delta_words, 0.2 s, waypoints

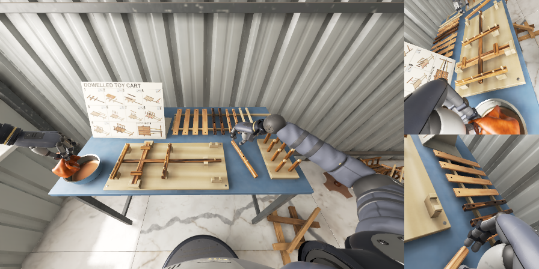R 180 519 452, -4 100 6, -61 -7 79, 27, tips 15 26 124, 23 68 125, 6 67 125, -10 40 66, -21 39 60. L -531 441 296, 0 100 0, -91 0 -42, 0, tips 14 -39 125, 20 -51 126, 4 -49 126, -12 -46 122, -28 -88 110. Base. Camera 579, 0 73 69, 100 0 0

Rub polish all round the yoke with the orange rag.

R away 1 tipnear 1 cw 24 tipleft 2 open 1t500500500i500499500m500500500r500500500l500500500 L right 0t505470486i499518492m501508495r500499500l500500500 B500500500
